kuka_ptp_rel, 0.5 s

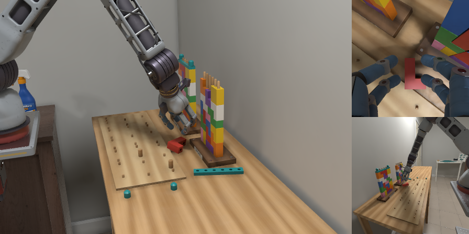R joints 21 37 112 53 33 -11, 815 -93 923, 30 35 -89, 58 -80 -12, 35, tips 19 -27 146, 18 24 146, -18 25 145, -18 -25 146. Torso joints 453. Camera 498 -1220 1386, 24 91 -35, 96 -27 -4

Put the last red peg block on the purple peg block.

PTP_REL {A1 -1.32, A2 3.69, A3 -1.87, A4 0.76, A5 -0.60, A6 1.00}
GRIP(36.9)
SET_thumb({thumb_x 0.0, thumb_y 0.2, thumb_z 1.1})
SET_index({index_x 0.0, index_y 3.3, index_z 1.1})
SET_middle({middle_x 0.0, middle_y 0.9, middle_z 0.9})
SET_ring({ring_x 0.0, ring_y -2.0, ring_z 0.8})
